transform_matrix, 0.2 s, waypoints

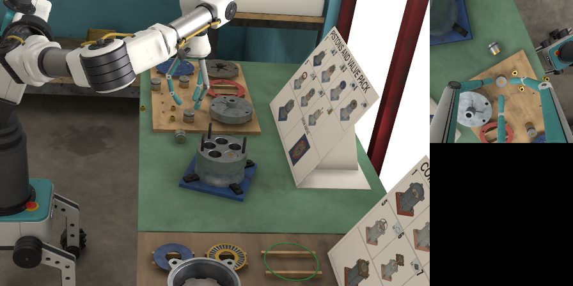R 561 -221 75, 0 0 -100, -48 88 0, 44, tips 0 -29 199, 24 14 200, -24 14 200. Base. Camera 352 -1747 908, 16 83 -53, 99 -13 9
matrix: -0.875 -0.484 0.001 0.561 -0.484 0.875 0.000 -0.221 -0.001 0.000 -1.000 0.075; gripper: 0.044; thumb: 0.000 -0.029 0.199; index: 0.024 0.014 0.200; middle: -0.024 0.014 0.200
base: 0.000 0.000 0.000

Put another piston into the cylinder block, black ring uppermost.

matrix: -0.875 -0.485 0.001 0.560 -0.485 0.875 0.001 -0.221 -0.002 0.000 -1.000 0.070; gripper: 0.043
